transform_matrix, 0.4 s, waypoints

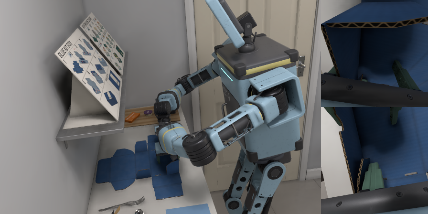R 390 -87 894, -1 37 -93, 100 1 -1, 0. L 401 10 887, 0 -35 -94, 100 0 0, 84. Base. Camera 456 1231 1759, -4 -90 -43, -99 9 -11
right matrix: -0.002 1.000 -0.014 0.390 0.928 0.007 0.372 -0.087 0.372 -0.013 -0.928 0.894; gripper: 0.000
left matrix: -0.001 1.000 -0.003 0.401 0.938 0.000 -0.347 0.010 -0.347 -0.003 -0.938 0.887; gripper: 0.084
base: 0.000 0.000 0.000

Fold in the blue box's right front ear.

right matrix: -0.004 0.999 -0.044 0.453 0.973 0.014 0.229 -0.129 0.230 -0.042 -0.972 0.909; gripper: 0.030
left matrix: -0.007 0.999 -0.035 0.400 0.939 -0.005 -0.343 0.011 -0.343 -0.035 -0.939 0.878
